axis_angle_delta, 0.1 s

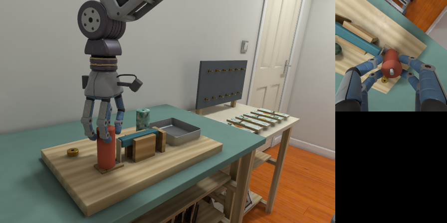R 563 -569 128, 1 2 -100, 82 57 2, 35, tips 19 -25 146, 18 26 146, -18 25 146, -18 -24 146. Base. Camera 809 -100 347, -66 -69 -29, -73 68 6

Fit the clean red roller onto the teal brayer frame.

position: 0.0 0.0 0.0; gripper: 3.9; thumb: 0.0 -0.2 0.1; index: 0.0 0.2 0.1; middle: 0.0 0.2 0.1; ring: 0.0 -0.3 0.1
